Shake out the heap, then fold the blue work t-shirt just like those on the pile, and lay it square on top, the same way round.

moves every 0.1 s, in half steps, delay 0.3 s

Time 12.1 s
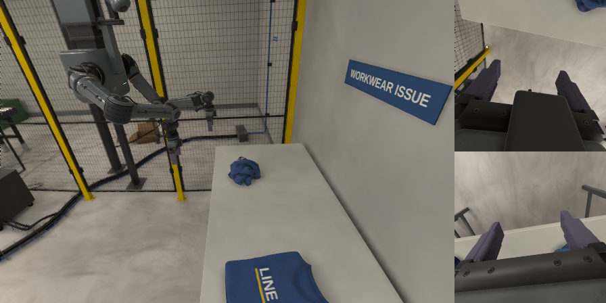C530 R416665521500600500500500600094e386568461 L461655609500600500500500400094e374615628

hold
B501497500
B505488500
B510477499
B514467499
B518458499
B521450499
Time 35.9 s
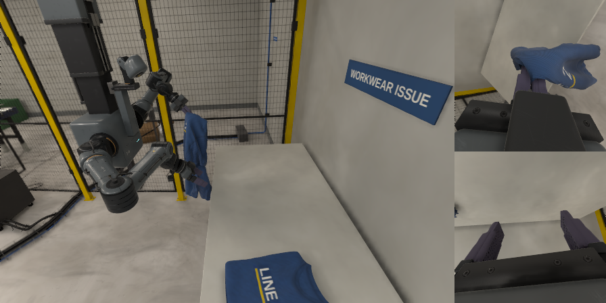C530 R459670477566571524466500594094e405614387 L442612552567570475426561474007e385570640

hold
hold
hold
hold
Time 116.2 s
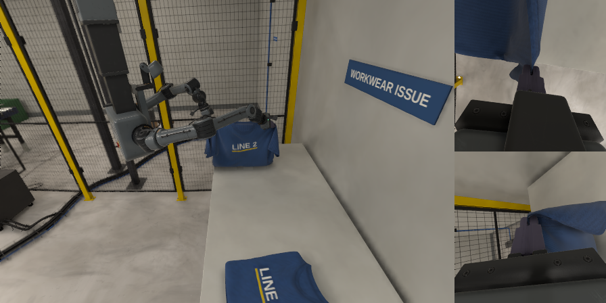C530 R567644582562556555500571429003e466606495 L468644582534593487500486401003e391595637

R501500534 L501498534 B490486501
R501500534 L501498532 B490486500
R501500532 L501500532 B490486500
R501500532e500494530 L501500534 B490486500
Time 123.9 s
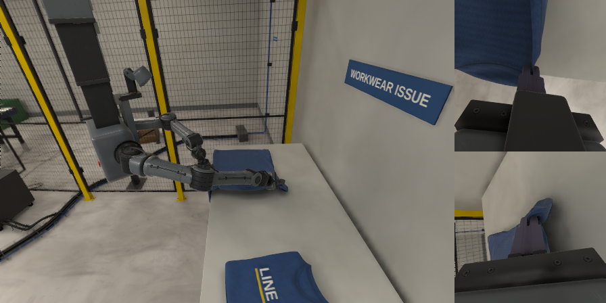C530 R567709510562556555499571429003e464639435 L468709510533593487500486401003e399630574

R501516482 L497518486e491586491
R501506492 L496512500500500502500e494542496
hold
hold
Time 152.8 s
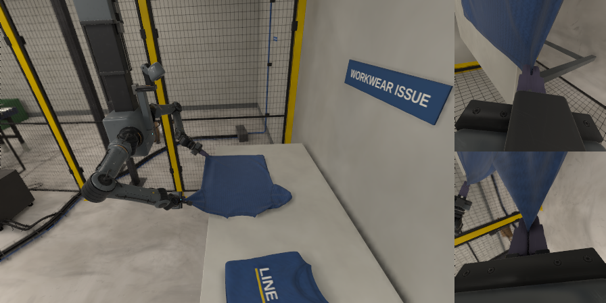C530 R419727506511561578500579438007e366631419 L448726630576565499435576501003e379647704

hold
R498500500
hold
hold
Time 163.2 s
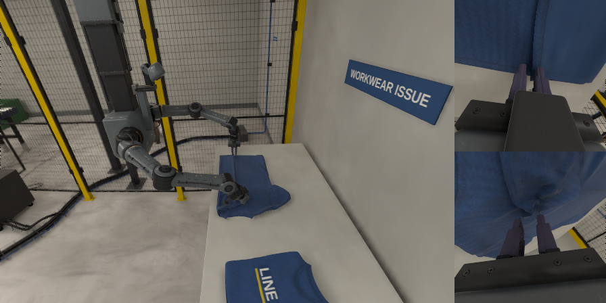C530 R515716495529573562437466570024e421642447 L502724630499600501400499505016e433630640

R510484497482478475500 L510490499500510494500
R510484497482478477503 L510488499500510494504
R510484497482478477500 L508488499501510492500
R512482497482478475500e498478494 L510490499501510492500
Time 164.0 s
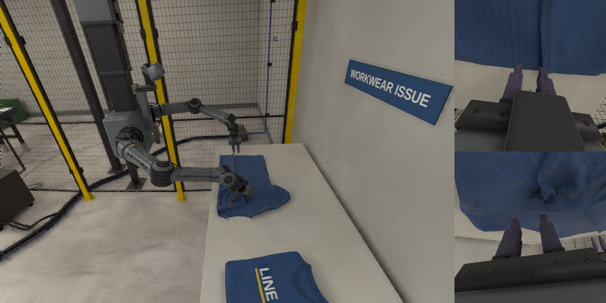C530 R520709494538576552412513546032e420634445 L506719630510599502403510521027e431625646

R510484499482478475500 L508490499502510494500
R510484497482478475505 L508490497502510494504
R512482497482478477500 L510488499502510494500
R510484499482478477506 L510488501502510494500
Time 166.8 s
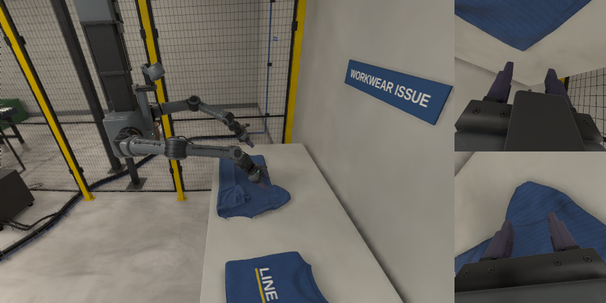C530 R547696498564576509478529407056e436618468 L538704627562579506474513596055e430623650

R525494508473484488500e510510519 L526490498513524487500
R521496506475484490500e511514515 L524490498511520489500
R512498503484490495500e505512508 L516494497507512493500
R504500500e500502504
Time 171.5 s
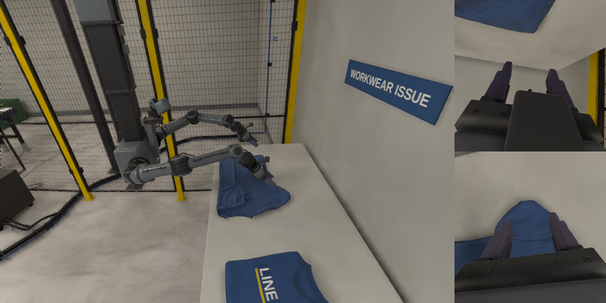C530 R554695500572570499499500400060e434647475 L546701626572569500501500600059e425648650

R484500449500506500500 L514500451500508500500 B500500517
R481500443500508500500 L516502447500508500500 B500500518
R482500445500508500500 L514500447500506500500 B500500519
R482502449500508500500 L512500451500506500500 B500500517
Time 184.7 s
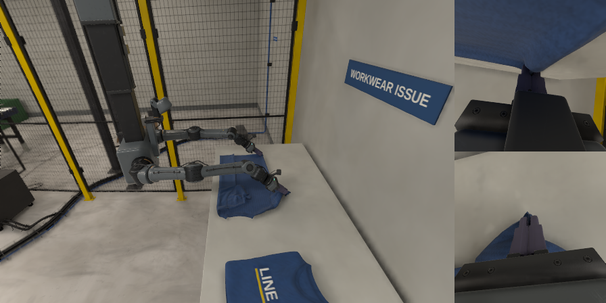C530 R573713499578563499499500400005e446661481 L555722623578563499501500600005e426677637

R458470501 L486486497500500498500
R454474504500498498500 L486486499500500498500
R454476504 L486488501500500498500
R452480502 L484490499500500498500
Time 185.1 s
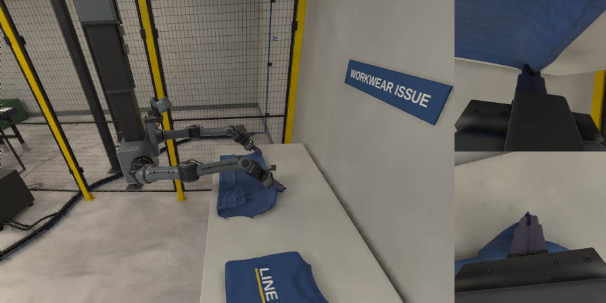C530 R565705499579562500499500400005e440654471 L552717625578562500501500600005e425678646

R450484502500500500500 L482494499500500498500
R448488502500502498500 L482494499
R448490502 L484496499500500498500
R450494502 L484498499
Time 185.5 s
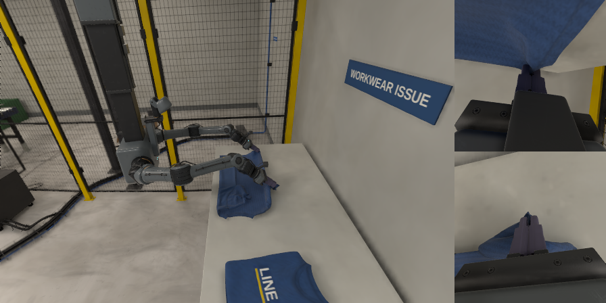C530 R554700500579561500500500400005e434651461 L549714624579561500501500600005e423679653

R450498502500500498500 L482500501
R450504502e471498470 L482500501500500498500
R450510502 L484504501
R452512504500500500500 L484506499
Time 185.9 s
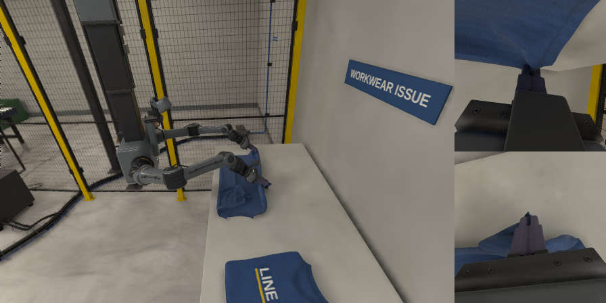C530 R543698500580560499499500400005e428651453 L545713624580560500501500600005e421680658

R456514504500500498500 L486506499500500498500
R460518501 L488508499
R462524501 L488510501
R466526501500500498500 L488512501500500498500
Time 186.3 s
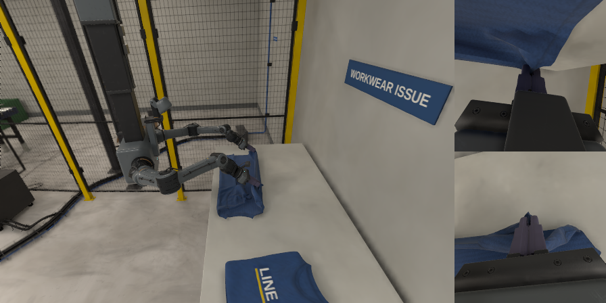C530 R532700501581559499499500400005e422652447 L541714624581559500501500600005e419682662

R470530502 L490514499
R472532502 L490514501500500498500
R478534500 L492514501
R482538499500500498500 L494516500
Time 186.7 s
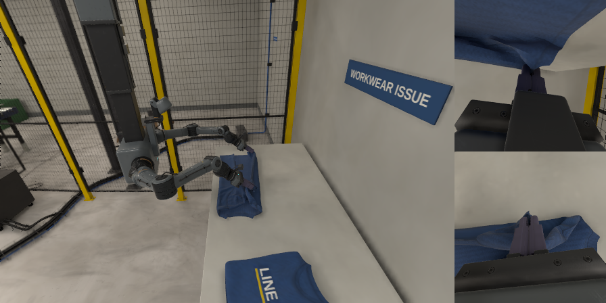C530 R524705501582557499499500400005e419655443 L538717624582558499501500600005e417684665

R488538501e495512492 L498516500500500498500
R492540501e500512496 L498516500
R496530500e500508498 L498512500
R498512500500500498500e498502498 L500506500
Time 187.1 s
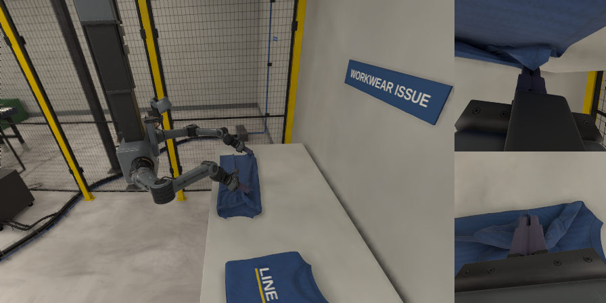C530 R519713501583556499499500400005e418659441 L537720624582557499501500600005e416686667

hold
hold
R502500500
R502500500500498502500
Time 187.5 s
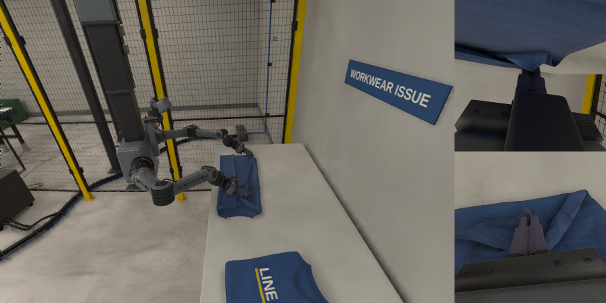C530 R518718501583556499499500400005e418660441 L536722624583556499501500600005e416687667

R506494500500488504500 L500496500502510502500
R512486499500480506500 L500492500504520504500
R514482499502476506500 L500490502506524505500
R512480501501472508500 L500490500506526505500
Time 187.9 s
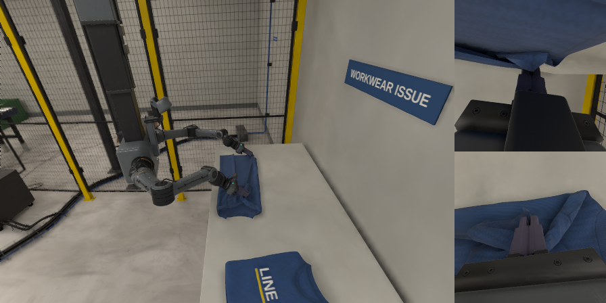C530 R519718501582557503503500400005e417660440 L536722624582557497504500600005e416687668

R512482499499472508500 L500490500504526506500
R512484499501474508500 L498492502507526507500
R512484499501474508500 L498490502508524505500
R512484499498474506500 L500490500506524505500
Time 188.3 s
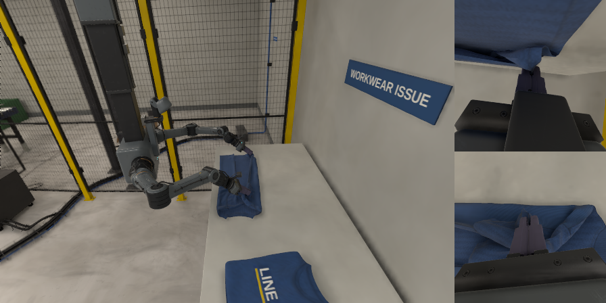C530 R521714501577562519523501403005e414661437 L536720624578561484523496597005e415683669

R510486499496474506500 L500492498508524505500
R508486499497474508500 L498492500510524503500
R508486499497476508500 L498494502510524503500
R508488501496476506500 L498492502510524503500
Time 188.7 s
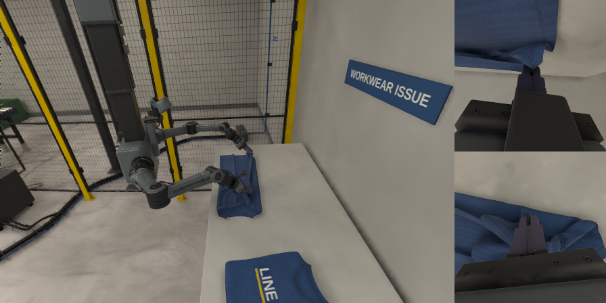C530 R524710501568566533542502409005e414660438 L536718624571565474541492591005e417679667

R506490502495474506500e515480517 L498492500510524503500
R506490498495474506500e516478519 L498494502512524501500
R506490498494476504500 L500494500512522501500
R504492500494476504500 L498496502514522501500
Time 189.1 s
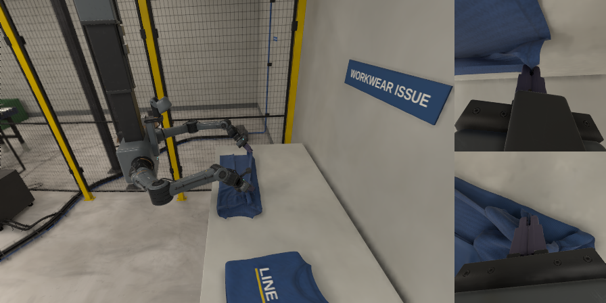C530 R526708501557571543559502419005e417657441 L536716624564569466558486580005e419674663

R502492500492476505500 L498496500516522499500
R502494500492476505500 L498498502516522499500
R500496500492476503500e522492524 L496496502516522499500
R500498498492476503500 L496498500516522497500
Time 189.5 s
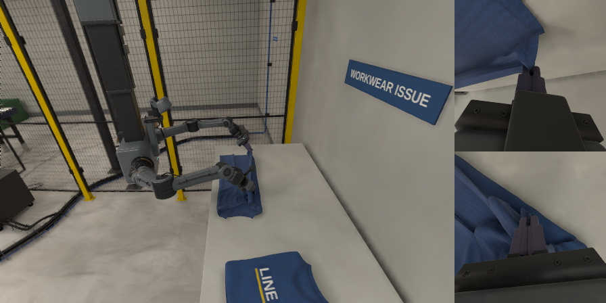C530 R526706501545575549573500432005e421653446 L535715624558573463571478567005e421669657

R498498500492476503500 L496500502516520497500
R498498500492476501500 L496500502518520497500
R496500498490476501500 L498498502520522496500
R496500498490476501500e523494530 L498500502520522496500
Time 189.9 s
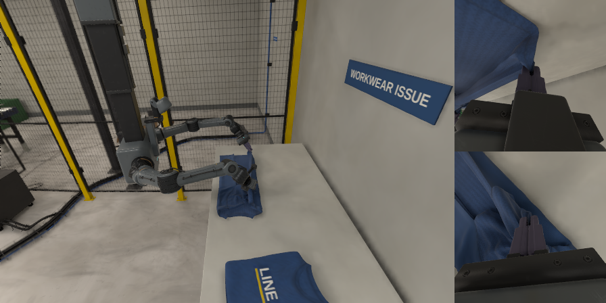C530 R526705501534578552585498447005e426650452 L535715625553576463580469551005e423665651

R496502498490476501500 L496502500518520495500
R492506501490476501500 L496502502520520494500
R490506503490476499500e516494527 L496502504522520494500
R492508499490476499500 L496504500522520494500
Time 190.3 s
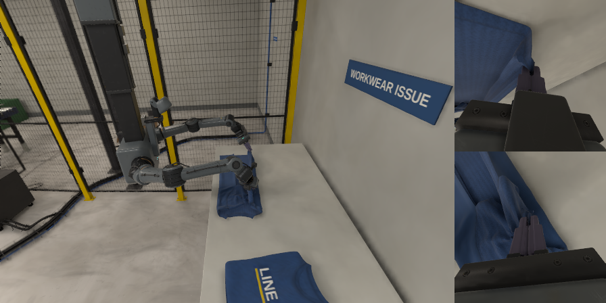C530 R526705500524582552593495464005e430648458 L534715624549580465586461532005e424663646

R492508497492476499500 L494506502522522494500e496488502
R490506499492476497500 L496504502522522496500
R488510499490476497500 L496504504522520496500
R488510499490476495500 L494506498522520496500
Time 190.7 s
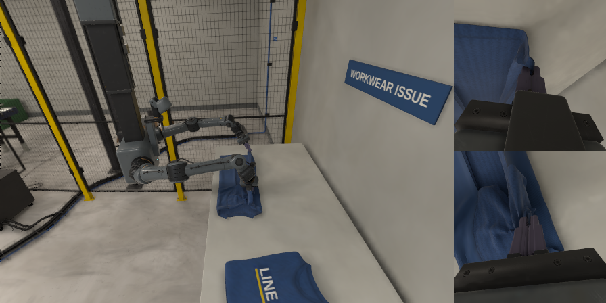C530 R524707500516585550598492482005e434646464 L533715625548583471588453510005e423660645

R488512499490476495500 L494506502522522496500
R486514499490476497500 L496506502524522496500
R486514501492476495500 L496508500524520496500
R486514501492476495500 L494506500524520498500
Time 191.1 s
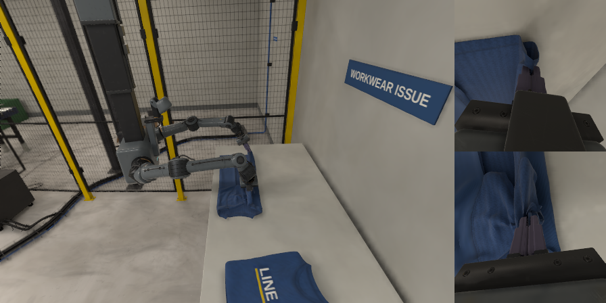C530 R521709500510588546599488501005e434644468 L532717625546586477586451488005e423658642

R486514497490478495500 L494506500522522500500
R486514499490476495500 L494508500522522500500
R486516499491476493500 L494510502524522500500
R484516501491476493500 L494510502524522500500
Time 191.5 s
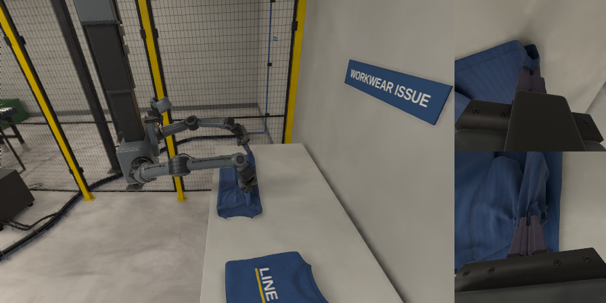C530 R518712501506591541597485520005e434642469 L531718625544589486582454465005e424657639

R484516499491476493500 L494508500522522502500
R486516499491476493500 L494508500520524504500
R486518497490476495500 L494510500520524504500
R486516499492478495500 L492510503520522504500
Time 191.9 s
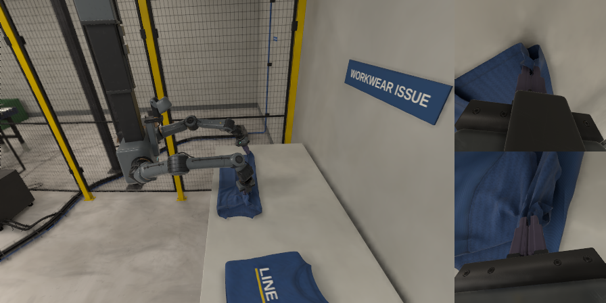C530 R514716501504593536590481539005e433640469 L529720625541591494574463444005e424655635

R492510501496486496500 L496504504512514503500
R496504500 L498502500504504502500
R500500500498500500500
hold
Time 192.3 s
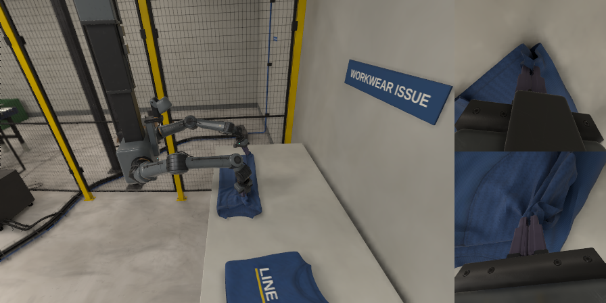C530 R512719500503595531582480554005e432639469 L528722625538593499565473429005e423653632

hold
hold
hold
hold
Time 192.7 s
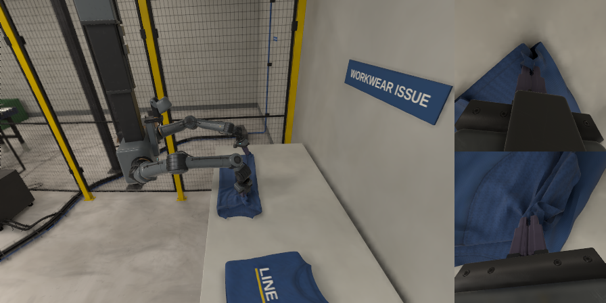C530 R512719501503595531582480554005e432639469 L528722625538593500565473429005e423653631

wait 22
R500500498500500500521 L500500502500500500517
hold
hold
hold
hold
hold
hold
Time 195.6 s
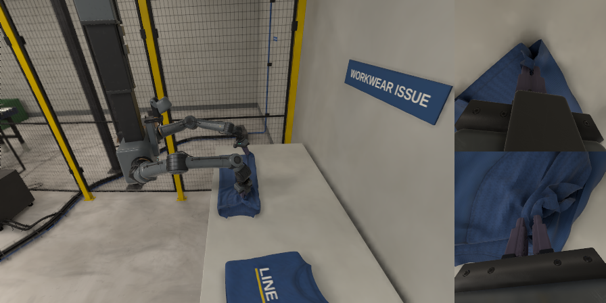C530 R512719500503595531582480554026e432639469 L528722626538593500565473429010e423653632

hold
hold
R492498501 L490502501
R482496499 L478502500
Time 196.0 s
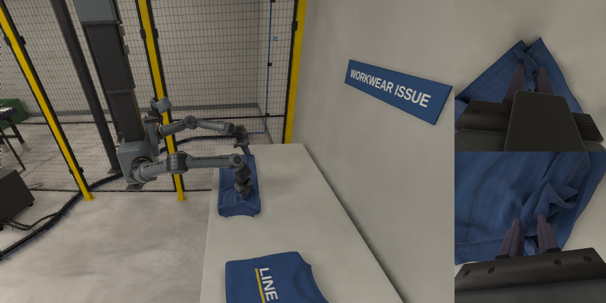C530 R512719500503595531582480554026e432639469 L528722626538593500565473429022e423653631

R478496500 L474502500
R480496500e488504477 L474504500
R482496499e490508477 L474502500
R482496497e488506479 L474500500
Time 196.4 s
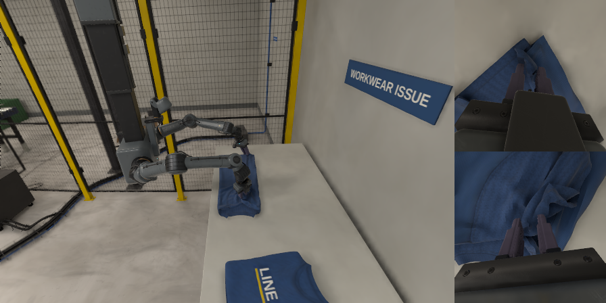C530 R509718500503595531582480554026e430638466 L525722626538593500565473429022e421648636

R480496500e486504479 L474502500
R480492496500502500500e484504477 L474500504500498500503
R476472478504512500500e473510458 L477476514496488500500
R475452460510524499503e459512445 L478452526490478501506
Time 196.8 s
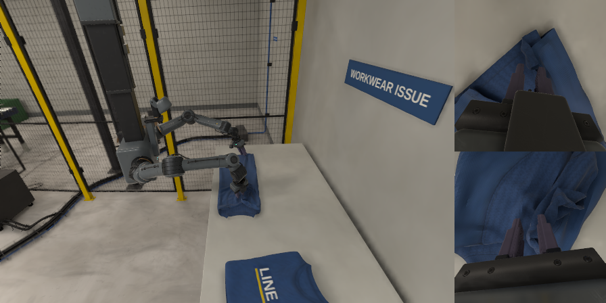C530 R505717500503595531582480554026e428639461 L520723626538593500565473429022e419643642

R474444450512528501500e451508444 L479440532488474501500
R472444450510528501504 L479442534488472501500
R472442452510528501500 L479442536488472501500
R476448454510528501500 L479448532490476501500
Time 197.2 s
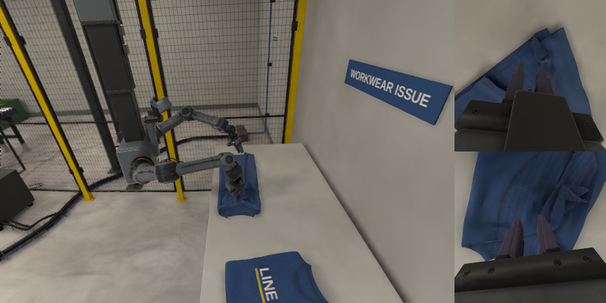C530 R500710494507593535588477542026e419641450 L514716630538593500573470438028e414637649

R486468471506516502500 L488466519494484500500
L496490506498494502503
R502500500500500500500
hold
